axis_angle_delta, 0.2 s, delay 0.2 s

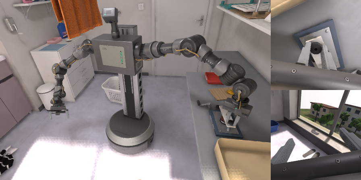R 538 -302 707, 60 80 -7, 74 -53 41, 110. L 372 829 903, 0 0 -100, -36 -93 0, 25. Base. Camera 1077 644 1514, -74 -37 -56, -41 91 -7

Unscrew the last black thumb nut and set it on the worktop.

right position: 0.0 0.0 0.0
left position: 0.0 0.0 0.0; rotation: 0.00 0.00 1.00 52.6; gripper: 0.0
base: 0.0 0.0 0.0
